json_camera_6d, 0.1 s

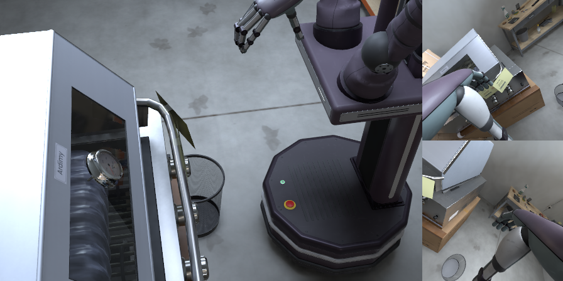R -21 -457 1572, 1 69 73, -99 12 -10, 114, tips 15 -24 137, 21 109 141, 4 109 141, -13 110 136, -28 111 118. L 135 -228 1278, 1 69 73, 99 -12 10, 114, tips 15 24 137, 21 -109 141, 4 -109 141, -13 -110 136, -28 -111 118. Camera 2099, -1 -69 -73
{"right": {"position": [-0.021, -0.457, 1.572], "rotation": [0.158, 0.715, -0.681, -0.987, 0.124, -0.098], "gripper": 0.114, "thumb": [0.015, -0.024, 0.137], "index": [0.021, 0.109, 0.141], "middle": [0.004, 0.109, 0.141], "ring": [-0.013, 0.110, 0.136], "little": [-0.028, 0.111, 0.118]}, "left": {"position": [0.135, -0.228, 1.278], "rotation": [-0.158, -0.715, 0.681, 0.987, -0.124, 0.098], "gripper": 0.114, "thumb": [0.015, 0.024, 0.137], "index": [0.021, -0.109, 0.141], "middle": [0.004, -0.109, 0.141], "ring": [-0.013, -0.110, 0.136], "little": [-0.028, -0.111, 0.118]}}

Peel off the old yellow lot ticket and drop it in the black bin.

{"right": {"position": [-0.021, -0.457, 1.571], "rotation": [0.158, 0.715, -0.681, -0.987, 0.124, -0.098], "gripper": 0.114, "thumb": [0.015, -0.024, 0.137], "index": [0.021, 0.109, 0.141], "middle": [0.004, 0.109, 0.141], "ring": [-0.013, 0.110, 0.136], "little": [-0.028, 0.111, 0.118]}, "left": {"position": [0.135, -0.228, 1.277], "rotation": [-0.158, -0.715, 0.681, 0.987, -0.124, 0.098], "gripper": 0.114, "thumb": [0.015, 0.023, 0.137], "index": [0.021, -0.108, 0.141], "middle": [0.004, -0.108, 0.140], "ring": [-0.013, -0.109, 0.136], "little": [-0.028, -0.110, 0.118]}}
